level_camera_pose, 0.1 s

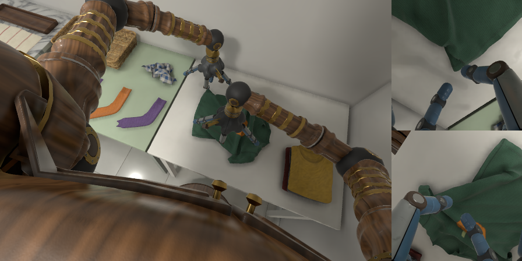R 133 780 330, -2 100 -7, 37 8 93, 28, tips 0 -24 179, 146 0 158, 0 24 179, -146 0 158. L 75 830 657, 0 100 0, -37 0 -93, 28, tips 0 24 179, 146 0 158, 0 -24 179, -146 0 158. Base. Camera 915, 0 91 41, 100 0 0
R533695333498600493537508593028t500500500i500500500m500500500r500500500 L519707414500600500463500407028t500500500i500500500m500500500r500500500 B500500500

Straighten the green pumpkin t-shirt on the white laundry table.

R524698335498600494537507593027 L520708415500600501463500407027m500501500
